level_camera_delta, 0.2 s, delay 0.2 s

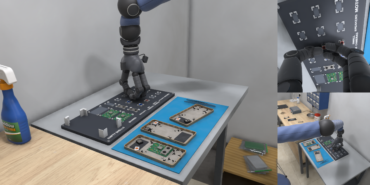R -36 386 947, 0 100 -1, 65 -1 -76, 2, tips 0 -14 159, 15 13 161, -15 9 160. Base. Camera 407, -1 36 93, 100 4 0

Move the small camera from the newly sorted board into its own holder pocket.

R500504500500500500502t500498500i500502500m500502500 B500500500
